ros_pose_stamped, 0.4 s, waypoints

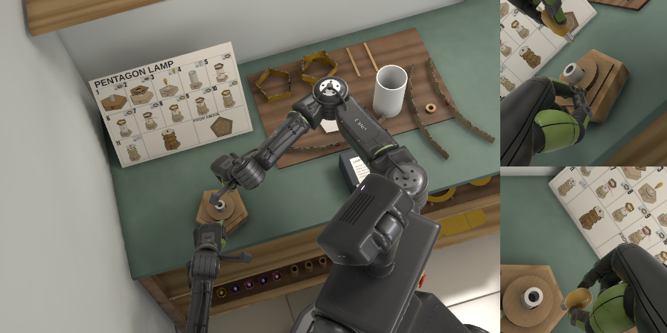R 501 -126 140, 0 0 -100, 94 -33 0, 9, tips 15 30 124, 16 64 125, 7 45 63, -10 43 56, -22 41 51. L 462 9 48, 7 -12 -99, -55 82 -14, 0, tips 32 -78 94, 28 -106 124, 6 -40 64, -10 -37 58, -22 -37 55. Base. Camera -68 450 1740, 30 -36 -88, -87 -48 -9
right_pose: {position: {x: 0.5005, y: -0.1258, z: 0.1396}, orientation: {x: 0.816, y: 0.579, z: -0.001, w: 0.002}}
right_gripper: {position: 0.0091}
right_thumb: {thumb_x: 0.0154, thumb_y: 0.0301, thumb_z: 0.1236}
right_index: {index_x: 0.0156, index_y: 0.0636, index_z: 0.1249}
right_middle: {middle_x: 0.0069, middle_y: 0.0450, middle_z: 0.0631}
right_ring: {ring_x: -0.0100, ring_y: 0.0429, ring_z: 0.0557}
right_little: {little_x: -0.0217, little_y: 0.0414, little_z: 0.0508}
left_pose: {position: {x: 0.4616, y: 0.0089, z: 0.0476}, orientation: {x: -0.289, y: 0.955, z: -0.067, w: 0.014}}
left_gripper: {position: 0.0000}
left_thumb: {thumb_x: 0.0325, thumb_y: -0.0782, thumb_z: 0.0942}
left_index: {index_x: 0.0285, index_y: -0.1065, index_z: 0.1239}
left_middle: {middle_x: 0.0057, middle_y: -0.0405, middle_z: 0.0637}
left_ring: {ring_x: -0.0098, ring_y: -0.0373, ring_z: 0.0584}
left_little: {little_x: -0.0221, little_y: -0.0375, little_z: 0.0546}
base: {forward: 0.0000, left: 0.0000, turn_left: 0.000}

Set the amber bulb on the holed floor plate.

right_pose: {position: {x: 0.5142, y: -0.0897, z: 0.1214}, orientation: {x: 0.816, y: 0.578, z: 0.002, w: 0.001}}
right_gripper: {position: 0.0000}
right_thumb: {thumb_x: 0.0161, thumb_y: 0.0395, thumb_z: 0.1213}
right_index: {index_x: 0.0171, index_y: 0.0547, index_z: 0.1227}
right_ring: {ring_x: -0.0102, ring_y: 0.0432, ring_z: 0.0555}
right_little: {little_x: -0.0210, little_y: 0.0406, little_z: 0.0515}
left_pose: {position: {x: 0.4616, y: 0.0090, z: 0.0481}, orientation: {x: -0.289, y: 0.955, z: -0.067, w: 0.015}}
left_thumb: {thumb_x: 0.0331, thumb_y: -0.0783, thumb_z: 0.0944}
left_index: {index_x: 0.0287, index_y: -0.1113, index_z: 0.1215}
left_middle: {middle_x: 0.0056, middle_y: -0.0398, middle_z: 0.0639}
left_ring: {ring_x: -0.0099, ring_y: -0.0374, ring_z: 0.0583}
left_little: {little_x: -0.0222, little_y: -0.0375, little_z: 0.0551}
base: {forward: 0.0001, left: 0.0001, turn_left: 0.000}
